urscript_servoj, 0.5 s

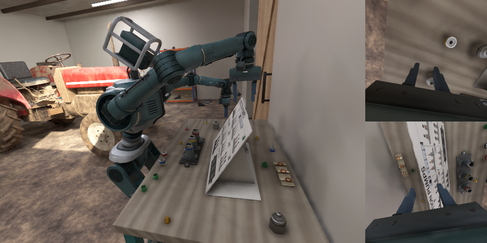R joints 122 13 -108 57 -59 98 -50, 548 -98 309, 2 0 -100, -100 -2 -2, 55. L joints 95 63 -97 98 -88 86 -142, 466 344 87, 0 -1 -100, 7 -100 1, 35. Torso joints 376. Base. Camera 499 -822 495, -26 90 -35, 96 25 -9
servoj([2.1316, 0.2287, -1.8848, 0.9940, -1.0295, 1.7166, -0.8647]) # right
rq_move(128) # right
servoj([1.6536, 1.1073, -1.6963, 1.7076, -1.5392, 1.5082, -2.4720]) # left
rq_move(174) # left
set_torso([0.376])
set_base([0.000, 0.000, 0.0000])

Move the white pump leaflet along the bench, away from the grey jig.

servoj([2.0835, 0.2636, -1.9097, 1.0760, -1.0517, 1.6377, -0.8401]) # right
servoj([1.6524, 1.1079, -1.6966, 1.7080, -1.5397, 1.5068, -2.4722]) # left
set_base([0.000, 0.000, 0.0001])
